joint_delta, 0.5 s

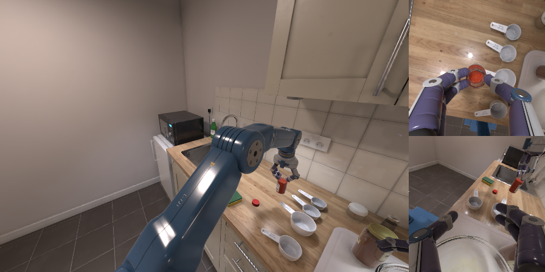R joints 124 0 64 59 -87 -53, 616 -23 201, -22 86 -46, 87 39 30, 68, tips 0 -43 145, 12 42 147, -12 42 147. L joints 133 8 57 -6 -58 96, 729 305 200, 28 2 -96, 17 -98 3, 25, tips 0 21 145, 12 -21 146, -12 -20 146. Torso joints 746. Camera 131 77 635, 51 77 -38, 83 -56 -2

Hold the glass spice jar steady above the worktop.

R497463619712539500501t500500500i500500500m500500500 L639403690584540451485t500488496i500510497m500509497
